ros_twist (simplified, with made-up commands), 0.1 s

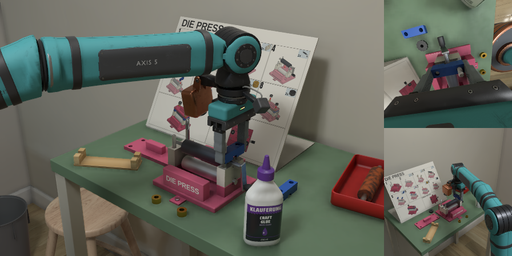R 590 -446 112, 0 0 -100, -97 26 0, 68. Camera -274 -767 578, 82 40 -41, 43 -90 -1

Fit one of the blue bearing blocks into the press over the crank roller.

twist: {linear: {x: 0.001, y: -0.002, z: -0.025}, angular: {x: 0.00, y: 0.00, z: 0.00}}
gripper: {position: 0.059}
